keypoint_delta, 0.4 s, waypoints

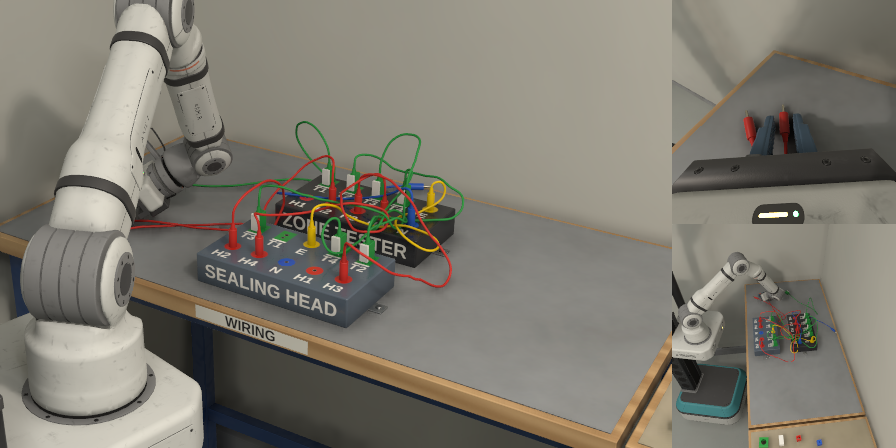R -388 790 1654, -83 55 -5, -6 0 100, 23. Base. Camera 805, 1 43 90, 100 -2 0

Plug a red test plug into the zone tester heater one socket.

R500502501499500520501500475 B501500500
